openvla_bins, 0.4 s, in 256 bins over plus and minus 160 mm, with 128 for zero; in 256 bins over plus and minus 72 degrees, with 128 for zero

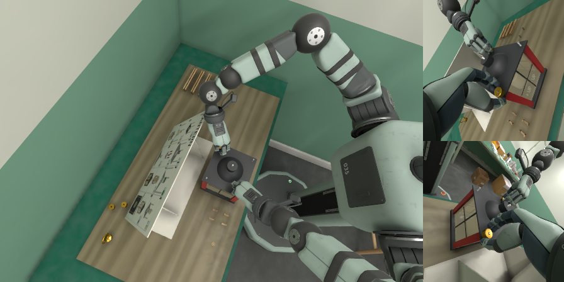R 32 15 742, -6 44 90, 35 85 -39, 26, tips 13 20 105, 20 59 106, 5 58 106, -8 34 55. L 99 170 685, -13 33 93, 63 75 -18, 25, tips 12 -20 105, 20 -58 106, 6 -58 105, -8 -34 55. Base. Camera 880, 8 -38 -92

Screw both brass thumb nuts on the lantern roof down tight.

128 128 128 133 104 70 80 128 128 128 128 128 128 128 128 128 128 128 128 128 129 128 133 104 69 80 128 128 128 128 127 128 128 128 128 128 128 128 128 128 128
